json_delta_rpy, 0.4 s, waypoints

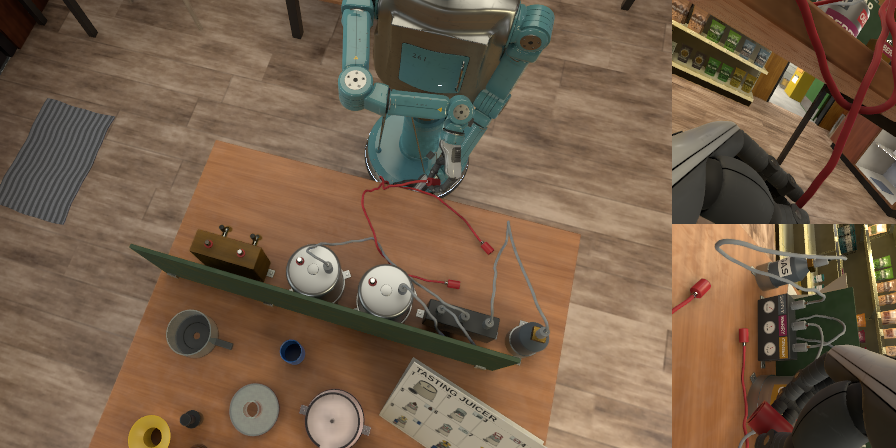R 488 91 1002, 31 -44 -84, 82 58 0, 17, tips 18 30 124, 21 63 125, 6 61 126. L 392 -39 627, 12 -94 -31, -99 -12 0, 4, tips 15 -33 126, 21 -53 126, 4 -51 127. Base. Camera 1129 66 2409, -30 -14 -94, -29 96 -5

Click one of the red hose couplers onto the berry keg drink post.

{"right": {"position": {"x": 0.1, "y": -0.1, "z": 0.4}, "rotation": {"roll": -0.1, "pitch": 0.0, "yaw": 0.0}, "grip": 0.02, "thumb": {"thumb_x": 4.0, "thumb_y": 51.0, "thumb_z": -31.0}, "index": {"index_x": -1.4, "index_y": -33.5, "index_z": -17.4}, "middle": {"middle_x": -0.1, "middle_y": -20.6, "middle_z": -10.2}}, "left": {"position": {"x": 0.1, "y": -0.2, "z": 0.1}, "grip": 0.00, "thumb": {"thumb_x": 8.9, "thumb_y": -55.3, "thumb_z": -36.7}, "index": {"index_x": -5.1, "index_y": 37.8, "index_z": -23.5}, "middle": {"middle_x": 2.7, "middle_y": 21.4, "middle_z": -13.8}}, "base": {"forward": 0.1, "left": -0.2, "turn_left": 0.0}}
